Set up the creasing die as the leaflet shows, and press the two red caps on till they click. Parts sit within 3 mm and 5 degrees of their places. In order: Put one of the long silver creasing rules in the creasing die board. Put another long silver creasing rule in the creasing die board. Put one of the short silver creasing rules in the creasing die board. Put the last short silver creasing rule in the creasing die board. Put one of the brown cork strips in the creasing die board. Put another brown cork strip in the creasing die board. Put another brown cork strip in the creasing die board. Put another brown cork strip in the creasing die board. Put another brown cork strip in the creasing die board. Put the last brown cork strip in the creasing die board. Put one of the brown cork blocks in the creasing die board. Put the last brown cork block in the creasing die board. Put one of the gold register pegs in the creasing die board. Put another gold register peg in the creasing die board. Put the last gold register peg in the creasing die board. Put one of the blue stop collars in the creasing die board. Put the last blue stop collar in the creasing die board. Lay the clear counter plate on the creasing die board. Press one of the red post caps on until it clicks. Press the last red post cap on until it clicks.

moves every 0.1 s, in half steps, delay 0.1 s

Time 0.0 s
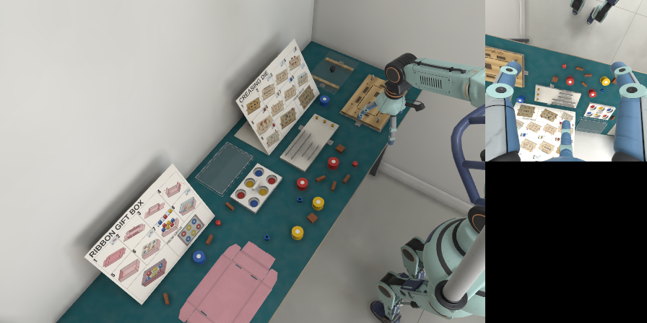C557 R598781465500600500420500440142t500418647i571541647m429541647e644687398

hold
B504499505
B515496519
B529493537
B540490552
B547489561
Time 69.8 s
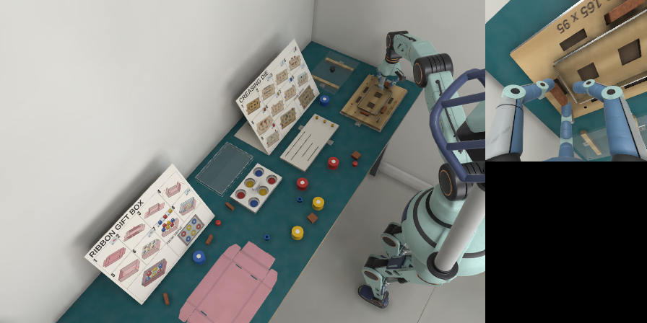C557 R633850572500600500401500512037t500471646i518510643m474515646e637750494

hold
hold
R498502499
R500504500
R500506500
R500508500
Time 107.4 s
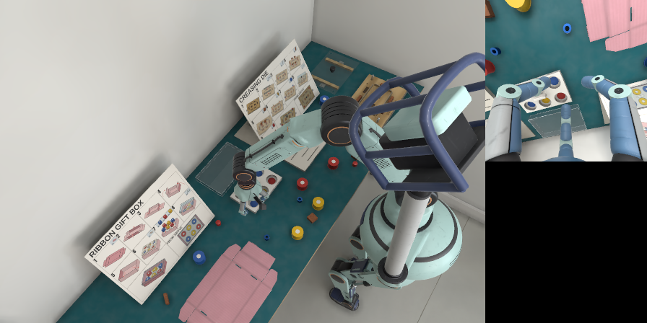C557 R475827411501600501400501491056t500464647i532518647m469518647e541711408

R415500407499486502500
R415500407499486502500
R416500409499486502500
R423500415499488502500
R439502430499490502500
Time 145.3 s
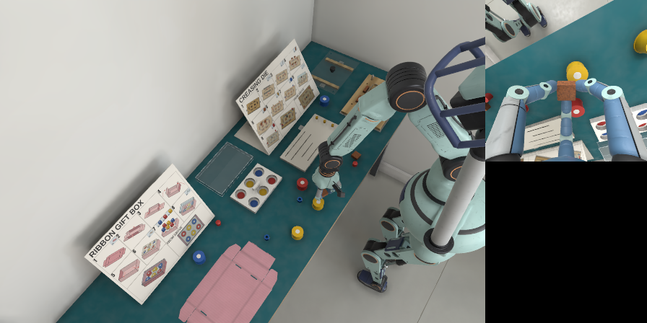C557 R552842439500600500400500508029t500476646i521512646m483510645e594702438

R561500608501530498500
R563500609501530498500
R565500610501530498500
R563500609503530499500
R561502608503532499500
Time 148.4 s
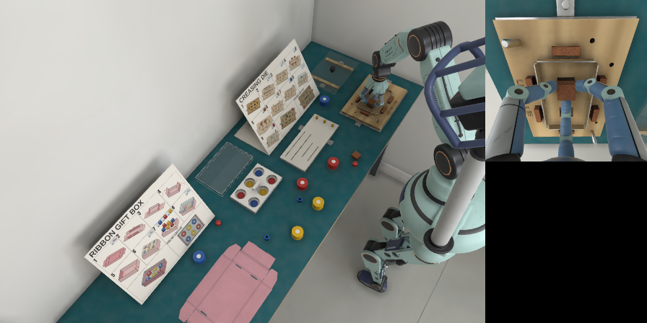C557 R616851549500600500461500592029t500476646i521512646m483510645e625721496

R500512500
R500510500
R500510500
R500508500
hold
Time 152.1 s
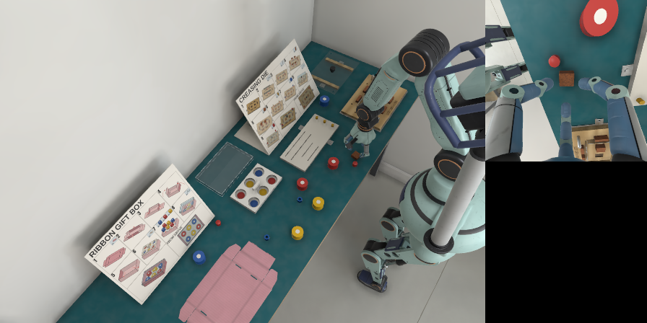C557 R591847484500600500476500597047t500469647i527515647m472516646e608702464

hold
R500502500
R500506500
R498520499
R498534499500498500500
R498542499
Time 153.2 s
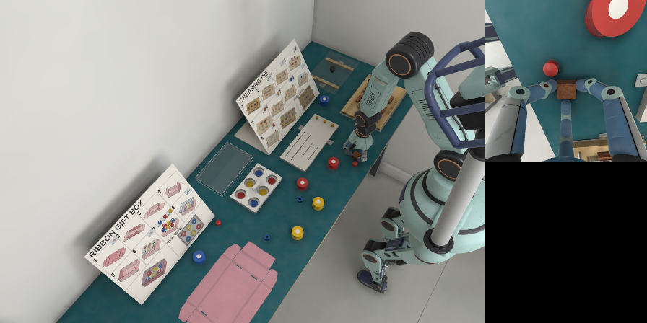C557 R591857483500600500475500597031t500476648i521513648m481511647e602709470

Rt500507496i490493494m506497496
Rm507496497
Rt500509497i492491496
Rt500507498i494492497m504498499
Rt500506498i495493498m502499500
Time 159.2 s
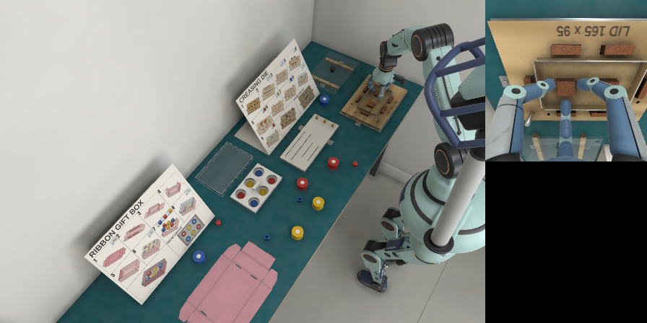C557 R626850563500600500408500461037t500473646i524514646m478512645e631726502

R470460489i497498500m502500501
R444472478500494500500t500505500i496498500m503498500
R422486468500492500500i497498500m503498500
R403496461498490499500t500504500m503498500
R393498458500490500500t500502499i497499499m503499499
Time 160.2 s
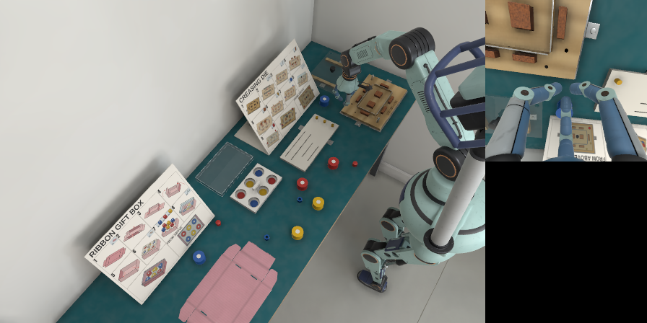C557 R579844544500600500416500446011t500486644i511506644m488507643e608721488

R392502456500490500500t500495502i506503503
R406502460500490500500
R420502468499492502500m497501501
R448504480
R472506488499498502500
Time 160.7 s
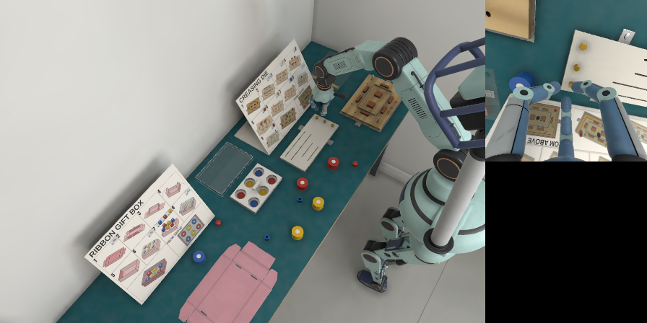C557 R555845535501600500420500440021t500481646i516509646m484509646e597725483

R488504496
hold
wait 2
R500502500
R500508500
R499522502
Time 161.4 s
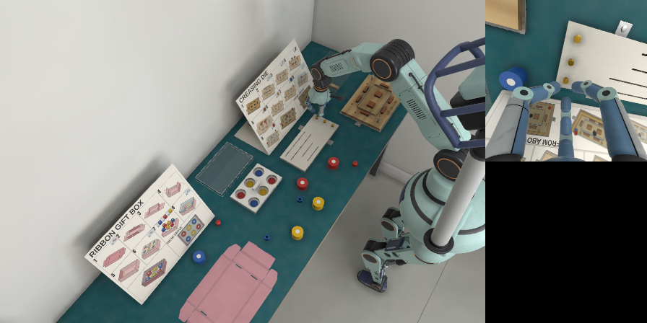C557 R554846534500600500420500440022t500481646i516509646m483509646e596726483

R497534501
R497540501
R499538502t500505500i496498500m504498500
R500526500
R501512498t500505500i496498500m504498500
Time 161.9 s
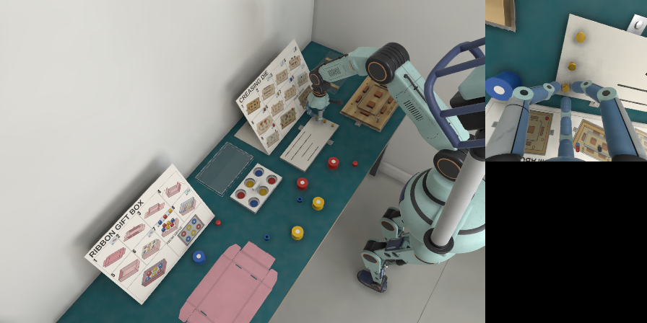C557 R554855535500600500420500440018t500483646i515509647m485508647e594732486

Rt500505500i496497500m504498500
Rt500504500i496498500m504498500
Ri496497500m504498500
Rt500499500i501500500m502499500
Rt500504498i496497497m504498497
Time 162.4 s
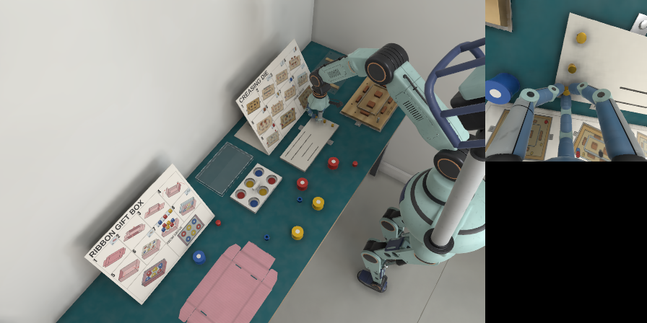C557 R554855534500600500420500440009t500488647i511507647m489506647e594732486

Rt500508496i492495495m508496495
Rt500510495i488493493m510494493
R500500500m510494495
R500496500
R500478500
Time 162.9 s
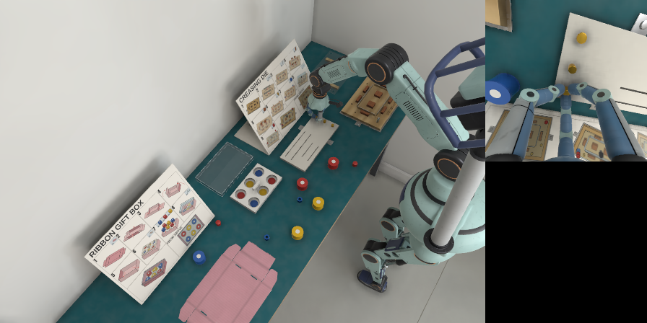C557 R554855534500600500420500440007t500489646i510506646m490505646e594732486

R504460502500502500500
R515452506500508500500
R534456513500516500500
R562472528500530500500
R590488540500544500500
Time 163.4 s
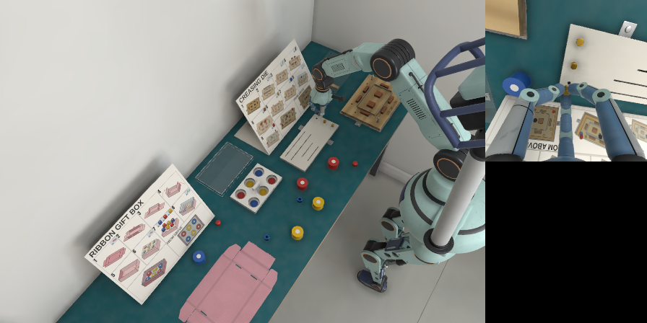C557 R559845537500600500415500447007t500489646i510506646m490505646e600724485

R608498547498554499500
R614500550498558499500
R610506548500556500500
R596512541501548498500
R567520528501534498500
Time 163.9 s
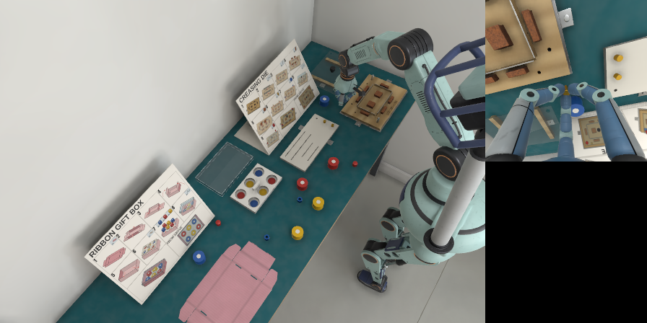C557 R588845549499600500400499495007t500489646i510506646m490505646e613722492

R538522518501520498500
R516516508
R505510503500502500500
hold
hold
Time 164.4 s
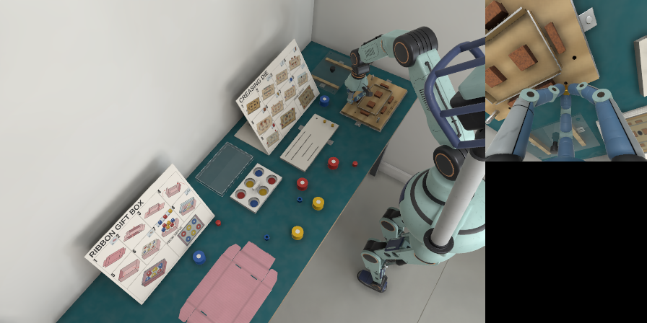C557 R595849552500600500400500508007t500489646i510506646m490505646e615724495

hold
hold
R500504500
R500508500501500498500
R500508500
R500508500
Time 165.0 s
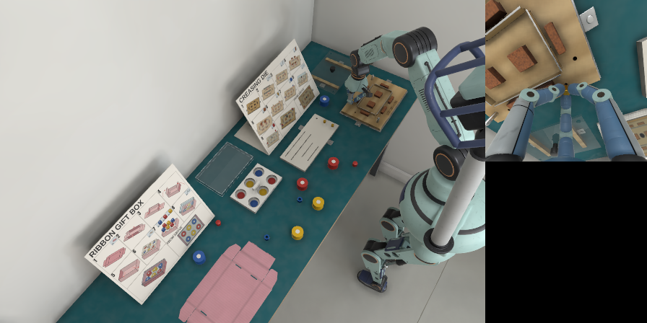C557 R595851552501600500400501508007t500489646i510506646m490505646e615725495

R500510500i490493494m510495494
R500510500
R500512500
R500512500
R500510500
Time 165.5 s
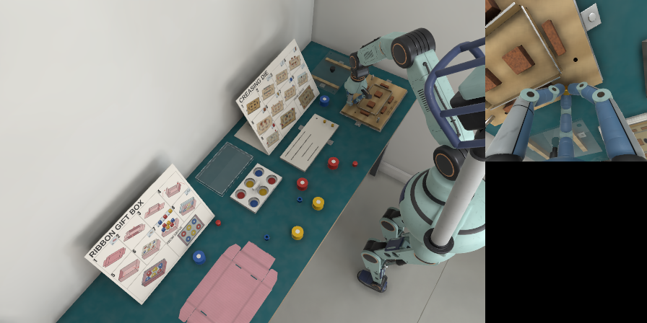C557 R595853552501600500400501508007t500489646i510506646m491505646e614727496

R500508500
hold
hold
Rt500504498i495497497m505497497
Rt500499500i499500500m501500500
Rt500498500i502501500m498501500
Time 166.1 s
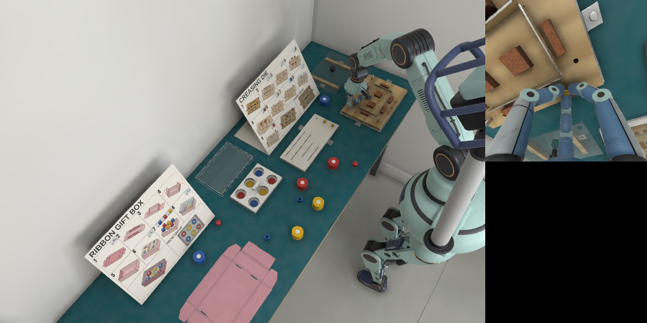C557 R595854552501600500400501508007t500489646i511506646m490506646e614728496

Rt500497500i503502500m497502500
hold
Ri502501500
R500500500t500498500
R500498500i502501501
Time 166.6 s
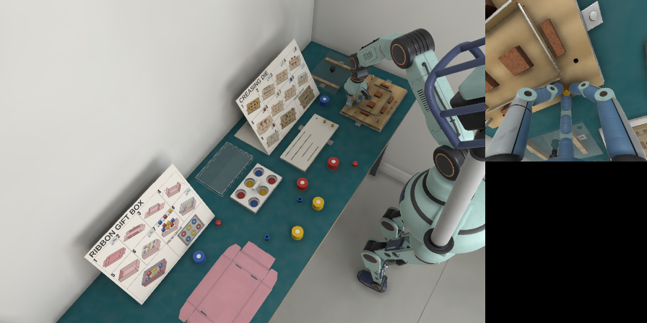C557 R595854552501600500400501508012t500487646i513507646m488507646e614728496

R500488500
R500474500i500500501
R492462494t500496500i502501500m497502500
R481458485500498500500t500496501i502501500m496502501
R458464472500492500500
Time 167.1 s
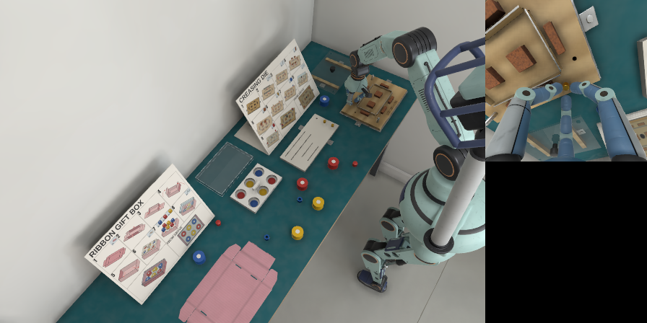C557 R594848551500600500400500508017t500483646i514508646m486508646e614722493

R436480453500488500500
R417492439498486499500
R404498432497484501500
R408502434499484502500
R419504442499486502500
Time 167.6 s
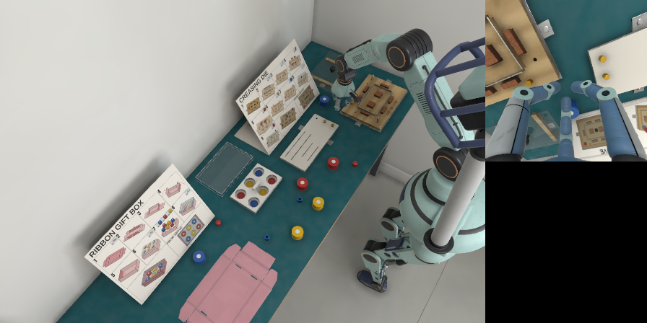C557 R574844537500600500400500495021t500481647i516509647m484509647e604719484

R438504454499488502500
R462506474
R481506488500496500500
hold
hold
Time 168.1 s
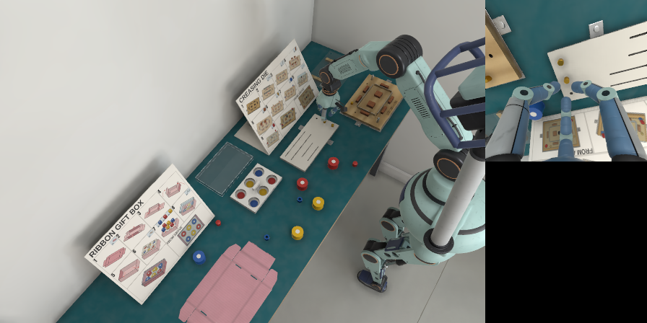C557 R562845529500600500401501487021t500481647i516509647m484509647e599720481

R500500500
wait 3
R500502500
R500506500
R500520500
R500534500
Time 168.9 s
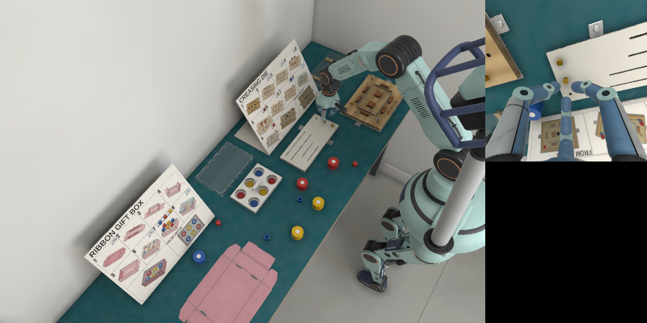C557 R562847529500600500401500487021t500481647i516509647m484509647e598721481

R500540500
R500540500t500505500i496498500m505497500
R500526500
R500512500t500505500i496498500m505497500
Rt500505500i496498500m505497500
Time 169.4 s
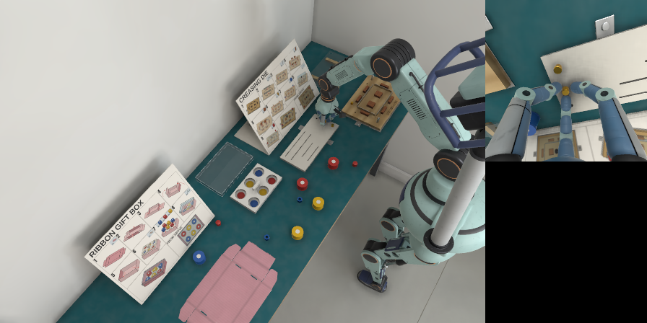C557 R562855529500600500401500487013t500485647i513508647m487507647e596726484

Rt500505500i496498500
Rt500501500i496497500
Rt500503498i497498498m504498498
Rt500506496i493496495m508495495
Rt500510495i490494493m512494493
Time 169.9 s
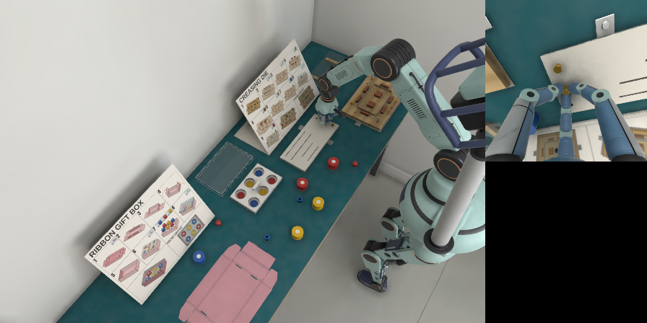C557 R562855529500600500401500487008t500487647i511506647m490506647e596726484

hold
R500502500
R500496500t500508496
R500482500m510493494
R502466501
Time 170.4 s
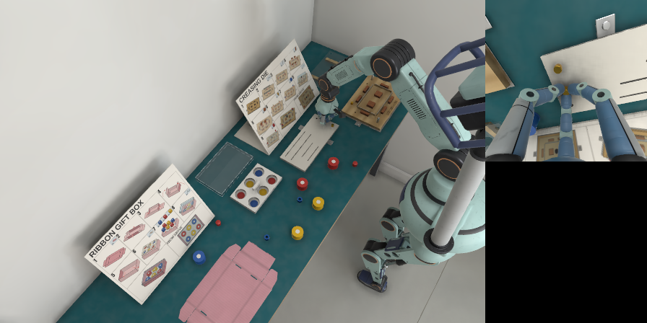C557 R562855529500600500401500487007t500488646i510506646m491506646e597725483

R508456506500502500500
R519454516500504500500
R537466537500508500500
R557484555498510499500
R573494572498512499500
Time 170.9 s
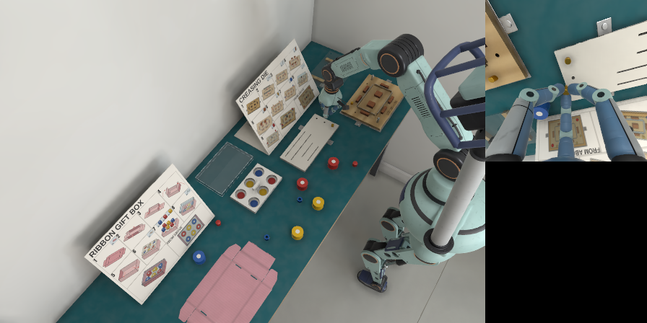C557 R568845534500600500400500492007t500488646i510506646m491505646e603720484

R582498581500514500500
R587500584502516501500
R589500584500516500500
R587500584501516498500
R587502584501516498500
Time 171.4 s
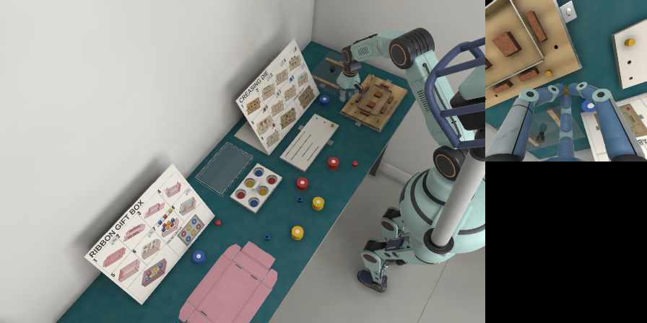C557 R590844556500600499400500505007t500488646i510506646m491505646e615726496

R586500583501516498500
R586502583503514499500
R578508572502512501500
R564516560500512500500
R542520540501508498500
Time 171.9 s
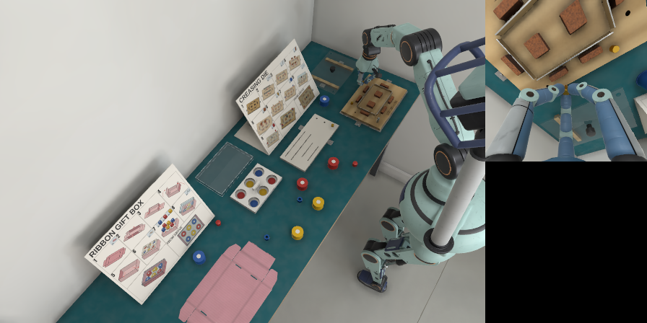C557 R613845578499600499402500519007t500488646i510506646m491505646e627737507

R524522524503504499500
R509514509
R501506503
R500502500
R500502500
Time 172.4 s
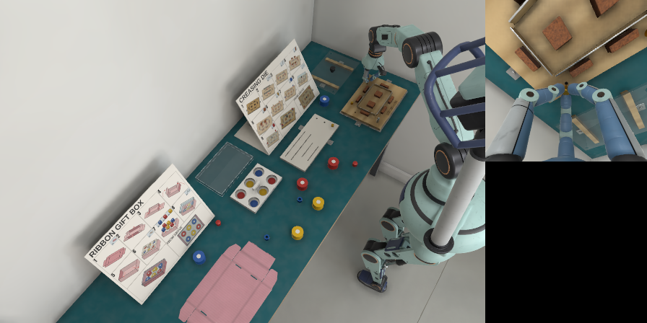C557 R617849582500600500402500522007t500488646i510506646m491505646e628741509

hold
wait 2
R498502499
R498506499
R497508501498502499500
R499508502
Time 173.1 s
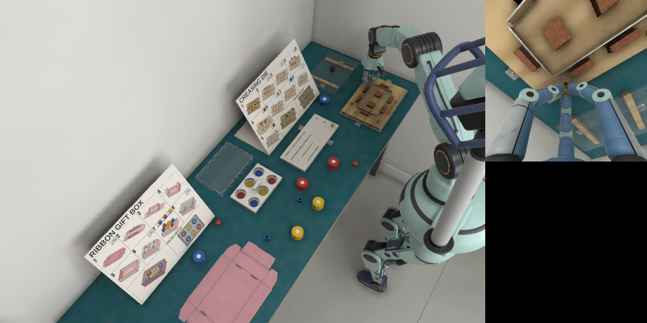C557 R617850582500600500402500522007t500488646i510506646m491505646e628742509

R500510500500500500500
R500510500
R500510500
R500510500
R500512500
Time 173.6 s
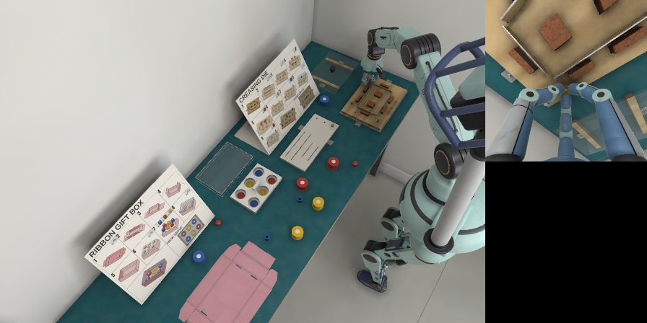C557 R617853582500600500402500522007t500488646i510506646m491505646e628744510

R500512500
hold
R500502500
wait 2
Rt500504498i495497498m505496497
R500500500t500499500i499500500m501500500
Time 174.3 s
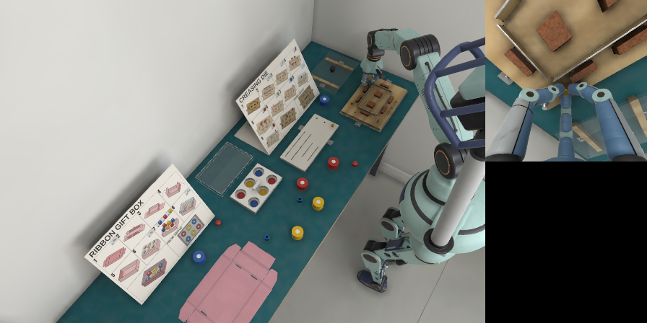C557 R617854582500600500402500522007t500488646i510506646m491505646e628744510

Rt500498500i502501500m498501500
Rt500497500i503502500m497502500
hold
hold
hold
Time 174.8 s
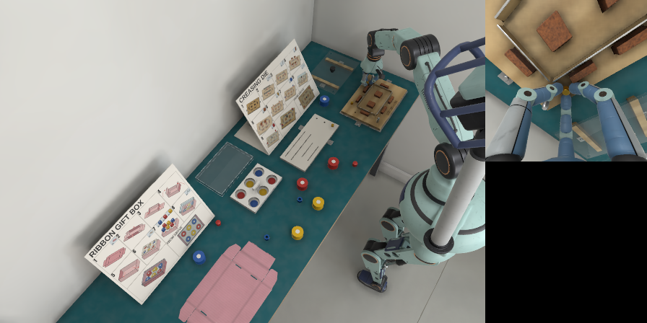C557 R617854582500600500402500522014t500485646i513508646m488507646e628744510

hold
R500498500
R498492499
R498478499m499501500
R496464495500498500500t500497500i503501500m496502500
R485458481500494500500t500496500
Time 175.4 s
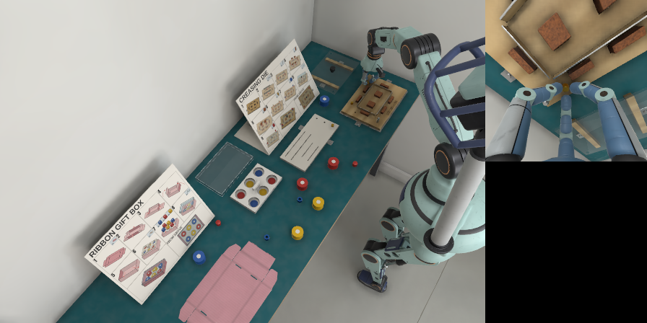C557 R617850582500600500402500522016t500484646i514508646m487508646e628741509

R472462463500490500500i502501500
R452476437498482499500i501501500
R435490417498476499500
R423498406500472500500
R419500400500470500500
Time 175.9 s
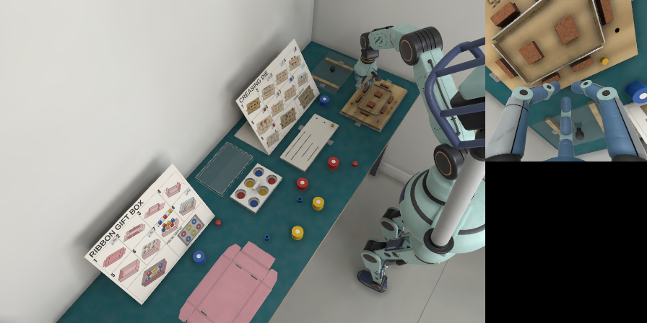C557 R602844564500600501400500504022t500481646i516509646m484509646e620727498

R418500397497470501500
R420500398497470501500
R420500398500470500500
R421500400500470500500
R428502409497474501500
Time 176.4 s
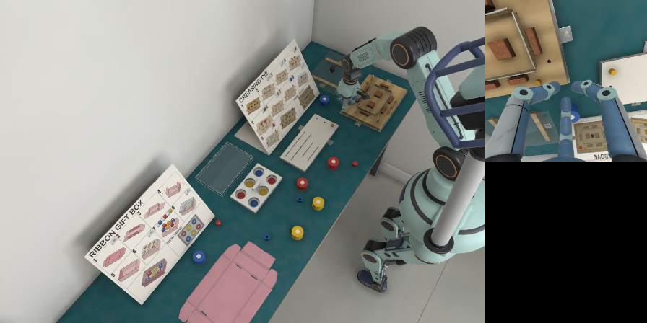C557 R581844536501600501403501476022t500481646i516509646m484509646e608717484

R436504419497476501500
R454504445499484502500
R475504467499490502500
R489504486
hold
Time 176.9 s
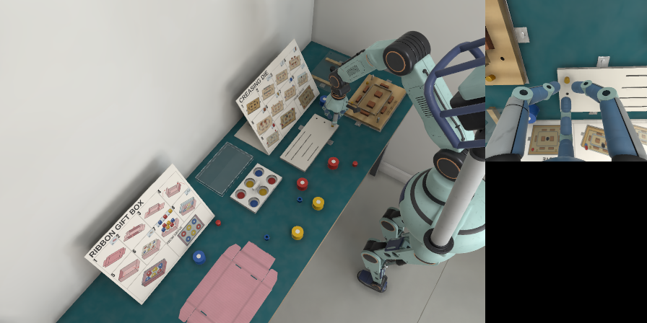C557 R570845522500600500407500462022t500481646i516509646m484509646e603715478

hold
hold
R500504500
R500508500
R499520502
R499534502
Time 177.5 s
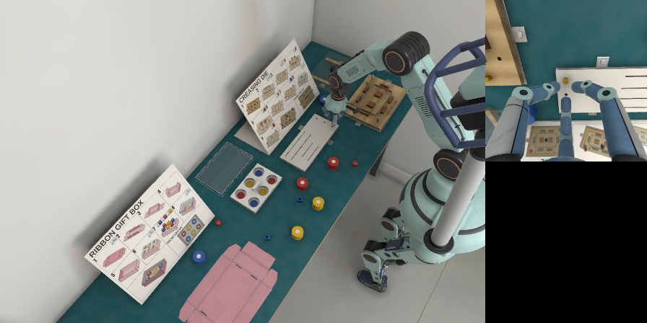C557 R570847523500600500407500463022t500481646i516509646m484509646e602716479

R500542500
R500540500t500504500i496498500m504498500
R500524500
R500510500t500504500m504498500
Rt500504500i496498500m504498500
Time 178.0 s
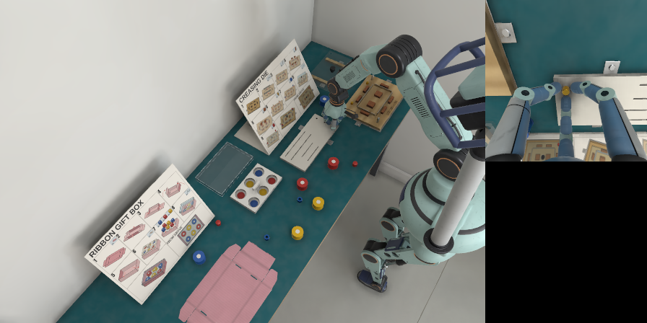C557 R570855523500600500407500463015t500484646i513508646m487508646e600721482

Rt500504500m504498500
Rt500504500i496498500m504498500
Rt500499500i501500500m502499500
Rt500503499i496498498m504498498
Rt500506497i492495495m508496495
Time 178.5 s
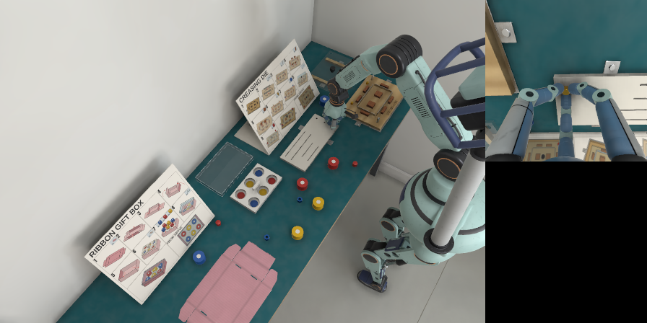C557 R570855523500600500407500463009t500487647i511506646m490506647e600721482

Rt500509496i489494494m510494494
hold
R498498499
R498486499
R500470500
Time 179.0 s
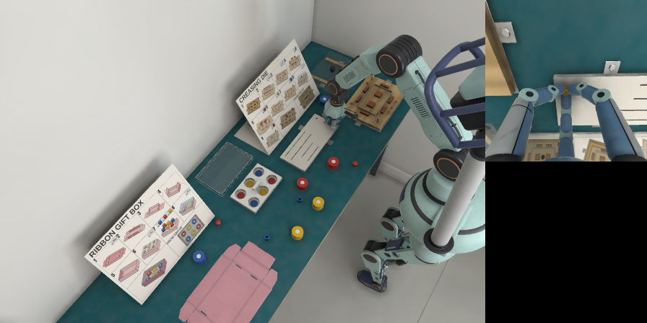C557 R570854523500600500407500463007t500488646i510506646m491506646e600721482

R507458504
R518456509
R535464523
R556480536498498499500
R574492548
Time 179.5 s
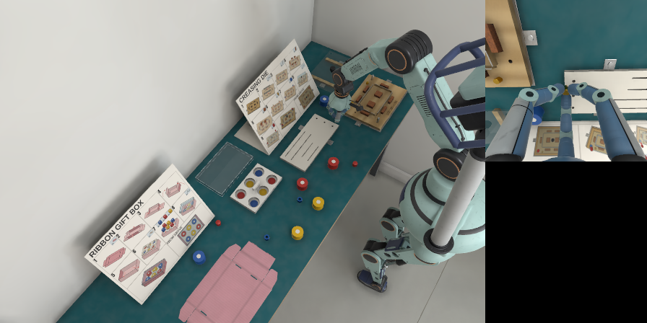C557 R577845527500600500407500462007t500488646i510506646m491506646e606714481

R586500556501498498500
R582508551501498498500
R566516541
R543522527
R522522514
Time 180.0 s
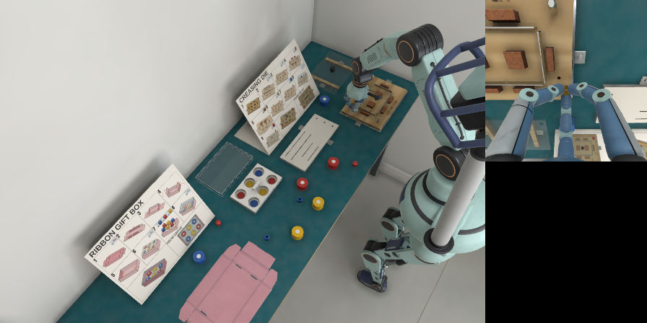C557 R596847539500600500408500461007t500488646i510506646m491506646e615717488

R509514505
R502506501
hold
R500500500500498500500
hold
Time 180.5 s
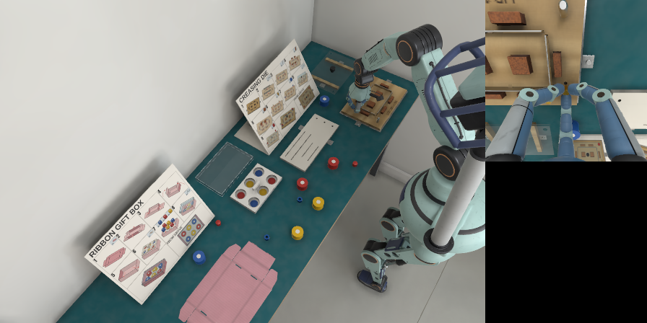C557 R597849540500600500408500460007t500488646i510506646m491506646e615718489

hold
hold
R500504500
R500506500
R500508500
R500508500
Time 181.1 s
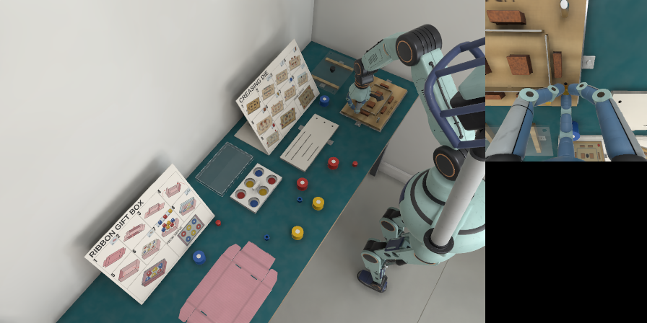C557 R597850540500600500408500460007t500488646i510506646m491506646e615719490

R500510500i491493495
R500510500502502501500
R500510500
R500510500500500500500
R500512500
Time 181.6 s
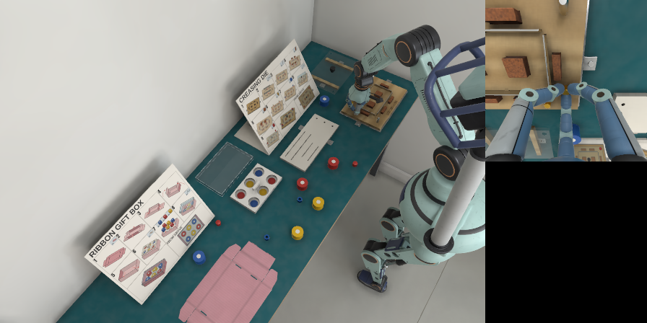C557 R597853540500600500408500461007t500488646i510505646m491505646e614720491

R500510500
hold
R500500500
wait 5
Rt500507497i492495496m507495496
Rt500503498i497498498m503498498
